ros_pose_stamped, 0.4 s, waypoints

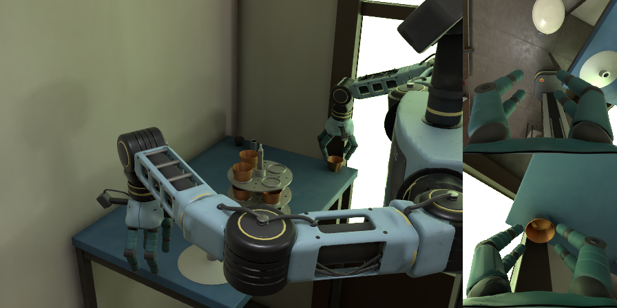R 216 -649 60, 3 -14 -99, 98 20 0, 49, tips 19 -32 131, 19 33 131, -19 32 131, -19 -32 131. L 552 149 203, 0 0 -100, 0 -100 0, 49, tips 19 33 131, 19 -32 131, -19 -32 131, -19 32 131. Base. Camera 247 927 825, 17 -88 -45, -98 -19 0
right_pose: {position: {x: 0.2165, y: -0.6490, z: 0.0596}, orientation: {x: 0.631, y: 0.772, z: -0.045, w: 0.056}}
right_gripper: {position: 0.0488}
right_thumb: {thumb_x: 0.0187, thumb_y: -0.0324, thumb_z: 0.1306}
right_index: {index_x: 0.0186, index_y: 0.0326, index_z: 0.1308}
right_middle: {middle_x: -0.0186, middle_y: 0.0325, middle_z: 0.1307}
right_ring: {ring_x: -0.0186, ring_y: -0.0323, ring_z: 0.1307}
left_pose: {position: {x: 0.5522, y: 0.1488, z: 0.2025}, orientation: {x: -1.000, y: 0.000, z: 0.001, w: 0.001}}
left_gripper: {position: 0.0487}
left_thumb: {thumb_x: 0.0186, thumb_y: 0.0327, thumb_z: 0.1313}
left_index: {index_x: 0.0186, index_y: -0.0322, index_z: 0.1313}
left_middle: {middle_x: -0.0186, middle_y: -0.0324, middle_z: 0.1311}
left_ring: {ring_x: -0.0186, ring_y: 0.0322, ring_z: 0.1313}
base: {forward: 0.0000, left: 0.0000, turn_left: 0.000}

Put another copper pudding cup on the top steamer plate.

right_pose: {position: {x: 0.2169, y: -0.6478, z: 0.0339}, orientation: {x: 0.631, y: 0.772, z: -0.046, w: 0.055}}
right_thumb: {thumb_x: 0.0187, thumb_y: -0.0326, thumb_z: 0.1306}
right_index: {index_x: 0.0186, index_y: 0.0329, index_z: 0.1308}
right_middle: {middle_x: -0.0186, middle_y: 0.0331, middle_z: 0.1308}
right_ring: {ring_x: -0.0186, ring_y: -0.0328, ring_z: 0.1308}
left_pose: {position: {x: 0.5519, y: 0.1486, z: 0.2026}, orientation: {x: -1.000, y: 0.000, z: 0.001, w: 0.000}}
left_thumb: {thumb_x: 0.0186, thumb_y: 0.0321, thumb_z: 0.1309}
left_index: {index_x: 0.0186, index_y: -0.0326, index_z: 0.1314}
left_middle: {middle_x: -0.0186, middle_y: -0.0326, middle_z: 0.1314}
left_ring: {ring_x: -0.0186, ring_y: 0.0326, ring_z: 0.1314}
base: {forward: -0.0001, left: -0.0001, turn_left: 0.000}
